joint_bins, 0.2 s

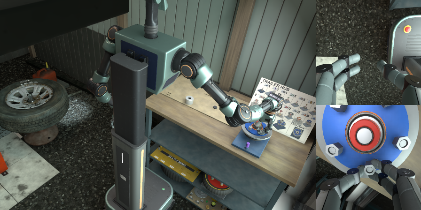R joints 5 54 75 54 -87 39, 420 -585 978, 0 0 -100, 63 -77 0, 5, tips 0 -13 146, 12 12 147, -12 7 146. L joints -32 8 72 0 -41 89, 104 330 659, -2 12 -99, -8 -99 -12, 30, tips 0 24 145, 12 -23 147, -12 -23 147. Torso joints 886. Base. Camera -889 -730 2028, 64 45 -62, 61 -79 6

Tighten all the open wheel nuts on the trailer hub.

128 128 128 128 128 148 2 128 128 128 128 128 128 128 129 128 128 128 128 128 128 128 60 128 128 128 128 128 128 128 128 128 128 128 128 128
